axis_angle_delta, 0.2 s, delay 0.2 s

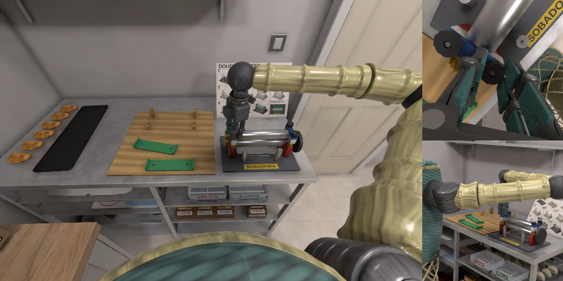R 573 -279 1028, 0 -1 -100, -100 -3 0, 25. Base. Head -19 45. Camera 127 -28 1493, 66 -23 -71, -32 -95 0

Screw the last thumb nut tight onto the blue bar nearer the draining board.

position: 0.0 0.1 0.0; rotation: 0.02 -0.03 1.00 10.5; gripper: 3.7
base: 0.0 0.0 0.0
